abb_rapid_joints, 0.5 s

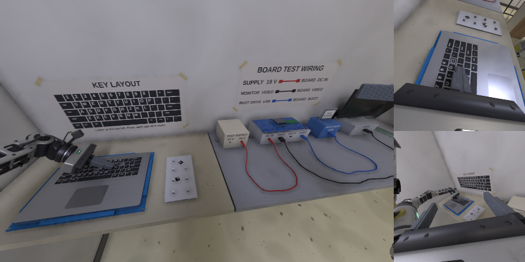R joints 16 44 69 144 -53 89 15, 227 -252 382, 62 79 -7, 78 -62 -11, 110. L joints 73 52 -90 58 -38 75 -100, 516 272 33, 0 -79 -62, -100 0 -1, 0. Torso joints 397. Base. Camera 126 -14 437, 81 -12 -57, -15 -99 0
T_ROB_R: MoveAbsJ [16.5,44.3,68.6,143.6,-53.0,88.7,15.4], vmax, fine, tool0;
T_ROB_R: g_MoveTo 110.0;
T_ROB_L: MoveAbsJ [73.2,52.2,-89.7,57.8,-37.7,75.3,-100.0], vmax, fine, tool0;
T_ROB_L: g_MoveTo 0.0;
Set_torso [396.5];
Set_base [0.0,0.0,0.0];

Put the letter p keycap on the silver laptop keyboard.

T_ROB_R: MoveAbsJ [16.6,44.4,68.5,143.5,-52.9,88.7,15.5], vmax, fine, tool0;
T_ROB_L: MoveAbsJ [76.5,56.8,-90.2,73.3,-41.5,67.5,-88.4], vmax, fine, tool0;
T_ROB_L: g_MoveTo 28.5;
